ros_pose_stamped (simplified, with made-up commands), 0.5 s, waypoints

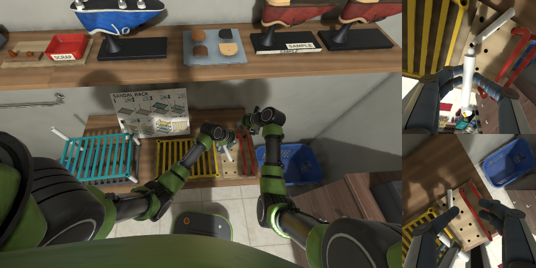R 598 -162 199, 23 -7 -97, -25 -97 1, 35, tips 0 -26 146, 12 25 146, -12 25 146. L 502 -66 137, -1 -11 -99, 47 -88 9, 12, tips 0 13 143, 12 -16 146, -12 -16 146. Base. Camera 100 8 984, 48 7 -87, 15 -99 0
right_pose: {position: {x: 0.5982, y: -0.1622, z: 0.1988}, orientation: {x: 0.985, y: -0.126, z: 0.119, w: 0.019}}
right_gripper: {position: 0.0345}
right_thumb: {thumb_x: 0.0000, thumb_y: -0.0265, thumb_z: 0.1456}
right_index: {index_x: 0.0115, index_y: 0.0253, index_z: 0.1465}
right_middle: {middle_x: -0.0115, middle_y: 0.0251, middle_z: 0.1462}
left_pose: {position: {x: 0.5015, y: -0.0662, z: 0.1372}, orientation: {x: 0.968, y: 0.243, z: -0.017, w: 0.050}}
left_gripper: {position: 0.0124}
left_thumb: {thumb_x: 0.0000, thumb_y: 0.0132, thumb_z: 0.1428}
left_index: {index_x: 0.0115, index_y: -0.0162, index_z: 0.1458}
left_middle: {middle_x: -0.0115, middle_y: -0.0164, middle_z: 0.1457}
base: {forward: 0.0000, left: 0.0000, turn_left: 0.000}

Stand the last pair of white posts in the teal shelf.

right_pose: {position: {x: 0.5982, y: -0.1615, z: 0.1991}, orientation: {x: 0.985, y: -0.126, z: 0.119, w: 0.019}}
right_gripper: {position: 0.0349}
right_thumb: {thumb_x: 0.0000, thumb_y: -0.0262, thumb_z: 0.1448}
right_index: {index_x: 0.0115, index_y: 0.0260, index_z: 0.1464}
right_middle: {middle_x: -0.0115, middle_y: 0.0254, middle_z: 0.1463}
left_pose: {position: {x: 0.5103, y: 0.0674, z: 0.1908}, orientation: {x: 0.865, y: 0.418, z: -0.089, w: 0.263}}
left_gripper: {position: 0.0000}
left_thumb: {thumb_x: 0.0000, thumb_y: -0.0233, thumb_z: 0.1173}
left_index: {index_x: 0.0115, index_y: 0.0187, index_z: 0.1259}
left_middle: {middle_x: -0.0115, middle_y: 0.0186, middle_z: 0.1257}
